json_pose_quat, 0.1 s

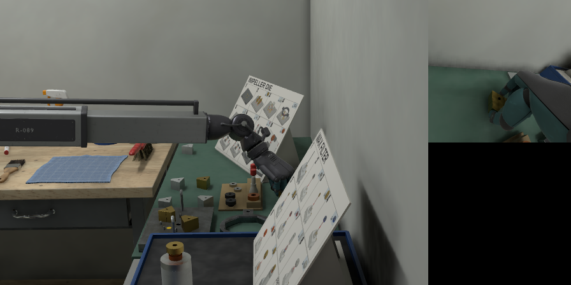R 851 -397 929, 20 5 -98, 25 -97 0, 13, tips 15 23 122, 15 68 123, 7 33 81, -9 30 74, -17 31 65. Base. Camera -192 -1687 1573, 51 81 -28, 84 -54 -4
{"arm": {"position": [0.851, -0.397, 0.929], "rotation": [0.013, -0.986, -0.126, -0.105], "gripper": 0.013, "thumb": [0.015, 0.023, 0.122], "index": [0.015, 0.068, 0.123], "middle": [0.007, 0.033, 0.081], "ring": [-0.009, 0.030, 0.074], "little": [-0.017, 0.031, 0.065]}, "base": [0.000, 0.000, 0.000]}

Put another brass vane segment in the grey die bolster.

{"arm": {"position": [0.827, -0.396, 0.951], "rotation": [0.008, -0.991, -0.076, -0.106], "gripper": 0.000, "thumb": [0.017, 0.045, 0.115], "index": [0.018, 0.046, 0.118], "middle": [0.007, 0.032, 0.077], "ring": [-0.009, 0.029, 0.070], "little": [-0.016, 0.031, 0.061]}}
